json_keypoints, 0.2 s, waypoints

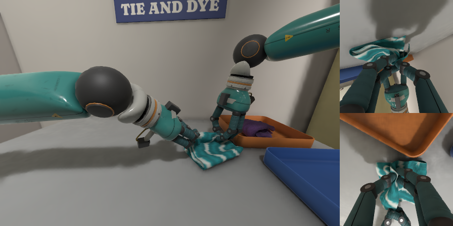R 531 -116 36, 6 15 -99, -85 -51 -13, 0, tips 0 -9 147, 12 7 147, -12 6 148. L 488 -21 57, 57 -60 -56, 82 46 35, 0, tips 0 5 146, 12 -7 148, -12 1 145. Base. Head 6 17. Camera 195 10 207, 95 10 -29, 10 -99 0
{"right": {"points": [523.7, -134.0, 154.2, 539.7, -110.9, 37.1, 522.7, -121.0, 34.5], "thumb": [0.0, -9.3, 146.5], "index": [11.5, 6.7, 147.1], "middle": [-11.5, 6.0, 148.1]}, "left": {"points": [419.2, 50.9, 123.5, 496.3, -16.5, 60.2, 480.0, -25.7, 53.2], "thumb": [0.0, 4.8, 145.9], "index": [11.5, -6.9, 147.9], "middle": [-11.5, 0.9, 145.2]}, "base": [0.0, 0.0, 0.000], "head": [0.102, 0.298]}

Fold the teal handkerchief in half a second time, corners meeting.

{"right": {"points": [509.2, -142.7, 158.9, 540.0, -110.5, 47.0, 523.5, -120.2, 41.4], "thumb": [0.0, 6.9, 138.9], "index": [11.5, -4.9, 141.9], "middle": [-11.5, -8.3, 141.9]}, "left": {"points": [418.0, 48.2, 127.7, 495.4, -15.0, 60.4, 479.1, -24.2, 53.3], "thumb": [0.0, -9.4, 138.3], "index": [11.5, 7.3, 141.7], "middle": [-11.5, 7.5, 142.1]}, "base": [-0.1, 0.0, 0.000]}
